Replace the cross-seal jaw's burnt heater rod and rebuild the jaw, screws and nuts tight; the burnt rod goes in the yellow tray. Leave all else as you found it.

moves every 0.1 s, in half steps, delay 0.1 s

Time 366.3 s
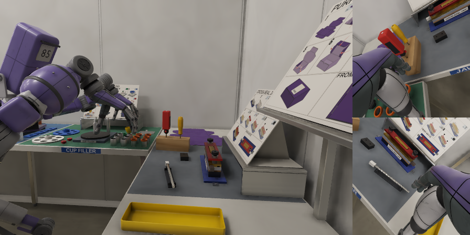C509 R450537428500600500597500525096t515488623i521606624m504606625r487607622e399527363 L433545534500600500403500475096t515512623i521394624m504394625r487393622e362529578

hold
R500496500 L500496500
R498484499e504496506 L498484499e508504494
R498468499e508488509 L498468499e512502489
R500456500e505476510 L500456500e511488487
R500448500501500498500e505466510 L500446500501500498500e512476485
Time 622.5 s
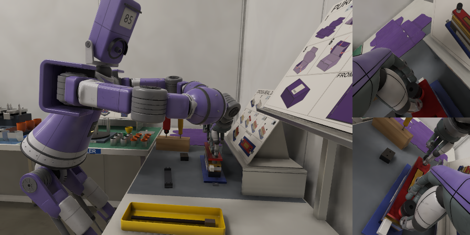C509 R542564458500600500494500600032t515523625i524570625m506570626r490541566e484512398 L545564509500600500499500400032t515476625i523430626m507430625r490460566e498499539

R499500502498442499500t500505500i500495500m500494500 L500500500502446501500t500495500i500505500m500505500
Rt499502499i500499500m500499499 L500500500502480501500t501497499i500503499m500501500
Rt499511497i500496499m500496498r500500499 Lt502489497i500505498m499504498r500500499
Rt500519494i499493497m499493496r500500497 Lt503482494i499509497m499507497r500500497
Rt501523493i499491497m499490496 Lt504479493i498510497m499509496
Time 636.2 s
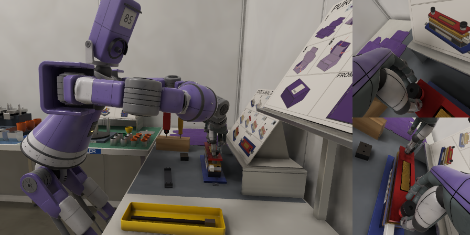C509 R542564459500600500531500595033t515523625i523571625m507571626r490540566e480508390 L545564509500600500462500408033t515477624i524429626m506429625r490460566e496499547

R499500502500386500500i500495500m500494500 L503498499500388500500m500505500e510488408
R499498502500400500500t500506500m500494500 L503496499500400500500t500495500i500506500
R499500502498440499500i500495500m500495500 L500502500500442500500t500495500i500505500m500505500
R499500502496492499500t500501499i500495500m500500499 L499500502500496500500t500498499i500503499m500501499
R500500500496552499500t500508498i500498500m499497499r500500499 L498500499500554500500t501491497i499505498m500504498r500500498e495472532
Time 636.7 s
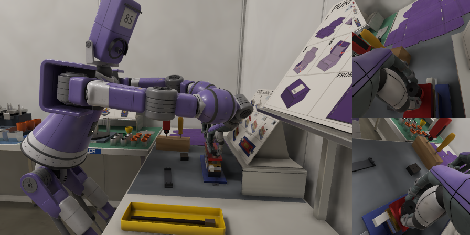C509 R542564459500600502453498588024t515527625i523566625m507565626r490540566e489512413 L545564508500600500540500409024t515473625i524434626m506433625r490460566e499500529

R501500498497594501500t501517495i499496498m499494497r500500497 L500500500500594500500t502483495i498508497m500506497r500500497
R501500498500612500500t502525492i499493497m499490496 L500498500500612500500t502480494i498510497m500508497
R500500500500610500500t503522493i499491497m500489496r500500497e455478409 L499498502500610500500r500500497
R499498502501598498500i499490497m500489496r500500497 L499498502500598500500i499511497m500508497r500500497
R499498502501586498500i498490497 L499498502500584500500
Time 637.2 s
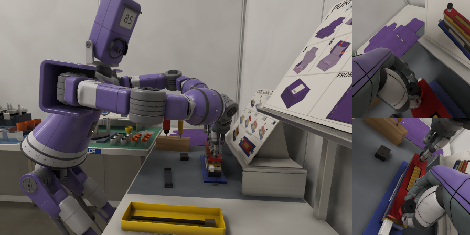C509 R542564458500600499521501598020t515529624i524565625m506564625r490540563e481511392 L545564508500600500469500405021t516471624i524436625m506435624r490459563e497491542

R497498501503582499500r500500497 L500498500500580500500t500481494r500500497
R497498501503582499500r500500497 L500498500500580500500
R497500501500580500500 L502498501498580499500
R499500502500584500500t504521493r500501497 L501498503498584499500i498510497r500499497e466490569
R499498502498594499500 L499498502500592500500
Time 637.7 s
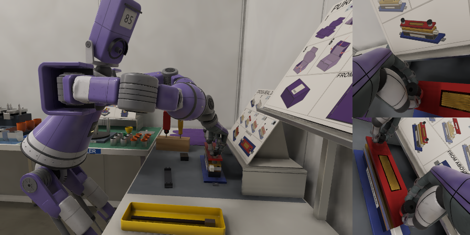C509 R541564458499600500582501558020t514529624i524565625m506564625r490541559e477503386 L545564508500600501413500451020t514471624i524436625m506435625r490459559e491489559

R499498502499600497500 L499498502500598500500
R499498502499598497500r500501499 L499498502497596501500t502481494r500499499e460502560
R499498502498592499500 L499500502497590501500
R501498503498584499500 L500500500497582501500
R501498503498574499500e527504564 L502498501498572499500
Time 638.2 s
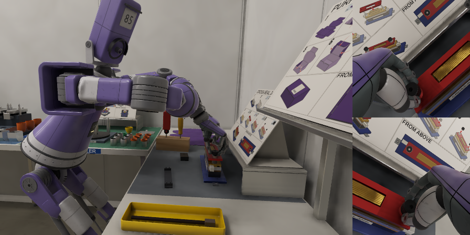C509 R541564458500600501597500477020t515529624i524565625m506564625r490542556e484505396 L545564508500600501406499533020t514471624i524436625m506435625r490458556e482488574

R500498500498568499500 L502498501500566500500e494518513
R500498500498566499500 L503498499500566500500e499548515
R502498501498570499500e518508563 L502498501500570500500e502574511
R501498503499574502500e516490571 L502498501500574500500e508584503
R501498503499578502500e515478575 L502498501500578500500e517576481
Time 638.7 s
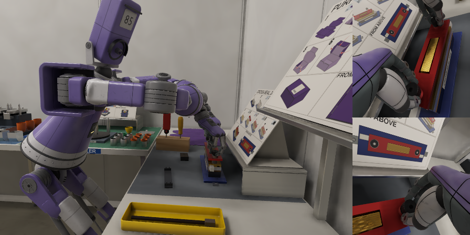C509 R541564459500600501564500423020t516529624i524565625m506564625r490542556e490507411 L545564509500600501443499582021t515471624i524436625m506435624r490458556e481497578

R500498500497590501500e511474584 L500498500498590499500
R500498500498604499500e509476596 L501498498499604502500
R500498500498610499500e501488596 L501498498499610502500
R502496501500606500500t501520494r499501500 L501498498500610500500t502482495m500507498r500499500
R500496500500578500500t500510498i499495499m500495498r500501500 L499498497500580500500t501491498i499505499m500503499
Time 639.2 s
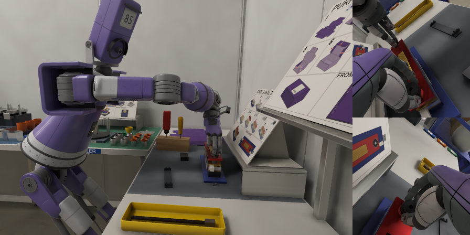C509 R541564459500600500486500401020t516529624i524565625m506564625r490542556e493502433 L545564509500600500521500598021t515471624i524436626m506435625r490458556e489509565

R500498500t501500500i500501500m500499500r500499500 L499498497502536501500t499500500i499500500m500499500r500501500
R500498500t501499500m500501500r501499500 Lt499501500i500499500r500501500
Rt501499500i500502500m500501500 Lt499501500i500498500m500498500
R501500498500472500500t500498500i500502500m500502500 L500500500502472501500t499501500i500498500m500498500
R501500498500432500500t500497500i500503500m500503500 L500500500502432501500t499502499i500496500m500496500
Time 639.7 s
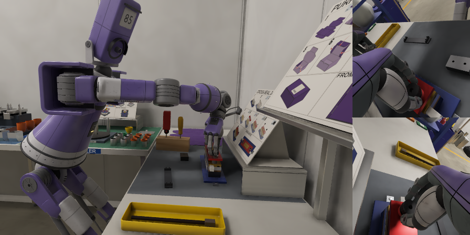C509 R541564459500600500454500411024t516527625i524567625m506565626r490542556e492505442 L545564508500600499554500584024t516474625i524435626m506434625r490458556e494510554

R500498500500404500500t500496500i500504500m500506500r500499504 L499500502502404501500t499503499i500495500r500501504e451492599
R497498501500390500500t499497500i500502500m500504500r499499505 L497498501500390500500r500501505
R498500499500394500500r500498506e494462418 L497498501498392499500t500502500m500499500r500501505e447466581
R498500499500406500500r500499506 L498500499498404499500r500501506
R500500500500416500500 L500500500498414499500r500501505
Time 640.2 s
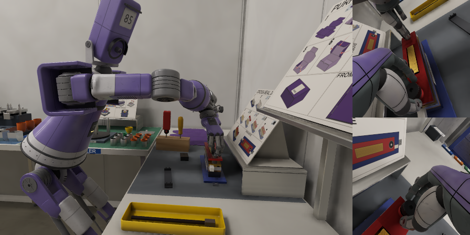C509 R542564459500600500532500405033t515523625i524571625m506571626r490541561e492498423 L545564509500600501478499597033t515477624i524429626m506430625r490459561e484507575

R500500500500422500500r500500503 L500500500498422499500e483460519
R500500500500428500500 L500500500499426497500m500499500
R500500500502428501500 L498500499500426500500r500500501e502464494
R500500500502426501500 L498500499500424500500
R501500498500416500500 L501498498500416500500
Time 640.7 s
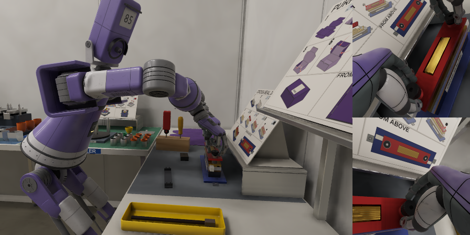C509 R542564459500600500586500449033t515523625i524571625m506571626r490540565e488494407 L545564509500600501419499559034t515478624i524429626m506429625r490460566e480497579

R501500498500410500500 L503500499501408498500
R501500498502404501500e465500435 L503500499501402498500e538500452
R500500500501400503500 L502500501500398500500
R501500498502408501500 L502498501500406500500e542500432
R503500499502422501500 L500500500502418501500
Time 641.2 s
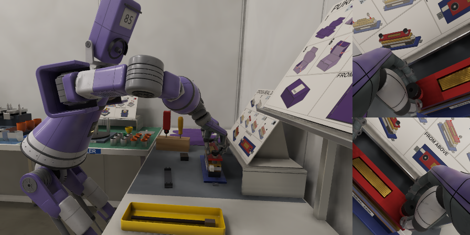C509 R541564459500600499596501529033t515523625i524571625m506571626r490540565e480494391 L545564508500600499402500482034t515478624i524429626m506429625r490460566e487496570

R503500499502430501500 L500500500502426501500
R502500501502432501500 L498502499502428501500e526504441
R503498499502428501500e504552499 L498502499502428501500
R503500499500426500500e506574506 L500500500502426501500
R500502500500420500500e513582524 L500502500499420502500
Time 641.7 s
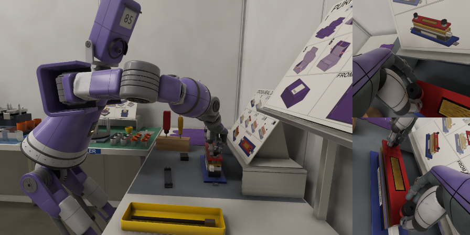C509 R542564459500600499557501582033t515523625i524570625m506571626r490540565e478499387 L545564508501600500436500423034t515478624i524429626m506429625r490460566e494498554

R500500500500406500500 L500502500499406502500e521500420
R500502500500392500500t500505500i500496500m500495500 L498502499501394503500t500497500i500505499m500503500e514478410
R501500503501386498500t500506500i500495500m500494500 L500496500502388501500t500491500i500507499m500509500e511482406
R501498503500398500500t500506500i500495500m500494500 L502496501501402498500i500506500m500504501
R499500502498436499500t500505500i500495500m500495500 L500500500501440498500t500497500i500504500m500504500
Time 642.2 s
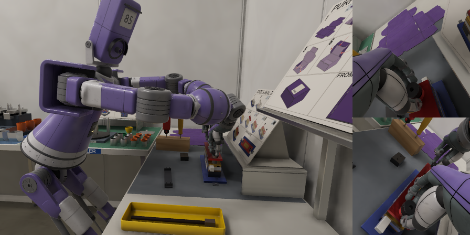C509 R542564458500600501475500597026t515526625i524568625m506567626r490540565e486512403 L545564508500600500517500401028t515475624i524433625m506432625r490460566e498497534

Rt500505499i500498500m500497499 L500502500500478500500t501498499i499501499
R500500500496496499500t500514496i499495498m500495497r500501498 Lt502490497i499504498m500506497r500499498
Rt501521493i498492497m500491495r500500497 L500500500t503482495i498507498m500508497r500500497
Rt501522493i498491497m500490496 Lt503481495i498509498m500509497
Rt500522493i499491497m500489496r500500497 Lr500500497
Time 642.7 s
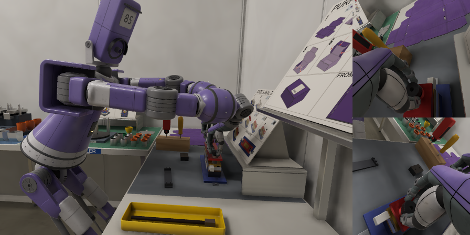C509 R541564458500600500449500586021t517528625i524564625m506564625r490541564e490512414 L545564508500600500543500410022t515471624i524434625m506435625r490459564e499500529

Rr500500497 Li499510498m499509497r500500497
Li499510497
R500498500500500500500t499519494i499493498m499491496r500500497 L501500503r500500497
Rt500521493i498492498m499490496
Rt499519494i498493498m499491496r500501497 L501500503
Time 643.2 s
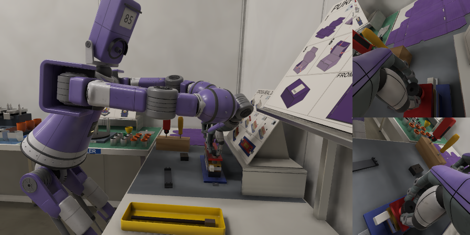C509 R541564459500600500449500586020t517528625i524563625m507564625r491540560e490511414 L545564508500600500542500409021t515471624i524435625m506436625r490460561e499499529

Rt499515496i499494499m500493498 Lt503481494r500499497
hold
Rm500492497r499501499
R501500503500530500500 L501500503500528500500r500499499
R501500503500574500500 L501500503500572500500
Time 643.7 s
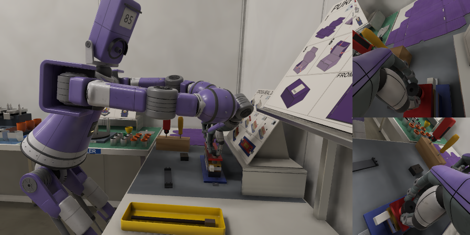C509 R541564458500600500449500586021t517528625i524564625m506564626r490541557e490511414 L545564508500600500542500409021t514471624i524436625m506436625r490459557e499500529

R500500500500604500500 L501500503500604500500e491458563
R500500500500614500500t499518495i498493498r500501499 L501500503500614500500
R502500501501606498500t501521493i498492497m500490496e455474415 L501500503500608500500e482458570
R503500499503592499500t502522493i498491497m500489496 L501500503500594500500
R501500498503586499500 L501500503500586500500
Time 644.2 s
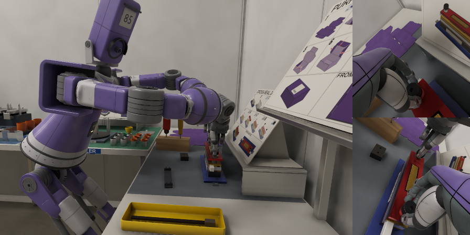C509 R541564459500600498528501596021t515528625i524563625m506564625r489543556e480510391 L545564509500600500464500407021t516472624i524436625m505437625r490458556e496491544

R500500500502582501500 L502500501500582500500e477484562
R500500500502580501500m499488495 L502500501500582500500
R500500500500580500500 L502500501500580500500
R500500500500588500500 L502500501498588499500e463492570
R501500498500600500500 L502500501498600499500t500481494i499508498r500499500
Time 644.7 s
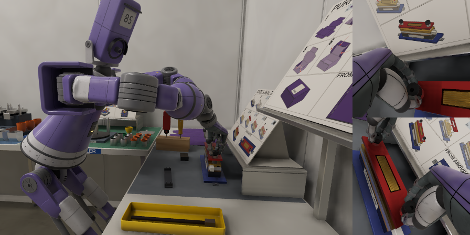C509 R541564459500600500585500553020t515529624i524564625m506565626r490543555e477503386 L545564509500600501411500455021t516472624i524436625m505437625r490458556e490487560

R501498498500602500500 L500498500500602500500
R503500499500598500500e534502562 L500500500500596500500e463498553
R501500498500594500500 L498500499499594502500e476482528
R501498498497582501500 L498500499498582499500
R500498500497570501500 L500500500498570499500t498482494i498510497e490510516
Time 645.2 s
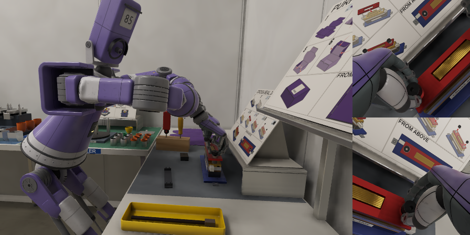C509 R542564459501600501596500471020t516529624i524564625m506565625r490543555e484505398 L545564509499600501407499538020t516471624i524435625m505436625r490457556e482485574

R498498499498564499500t501518494i499492497m499489496 L501500498498564499500e495546521
R498498499500566500500t501514496i499494498m500491497e509506530 L501500498500566500500e497570520
R498500499499570502500e517504561 L500500500500570500500e501582511
R500500500499574502500e516486571 L500498500500576500500e510584497
R500500500499580502500t500516495i498492498m499491496e512478576 L502498501498582499500e523578476
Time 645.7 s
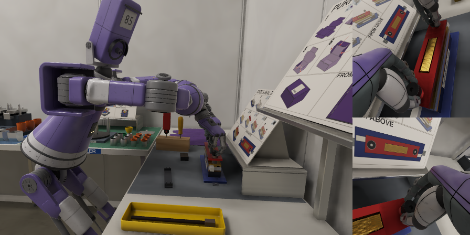C509 R542564459500600501561500420021t517528624i524564625m506565626r490543555e490507413 L545564509500600501446499584021t515471624i524435625m505436625r490457556e481497578

R498500499500596500500t500519494m499489495e511472586 L500500500498598499500
R498500499500606500500t501521493i498491497e506480593 L500500500500608500500
R500498500500610500500i498490497 L500500500500612500500
R497498501500600500500t500521493e497520588 L500498500500602500500
R497498501500562500500 L498498499502564501500
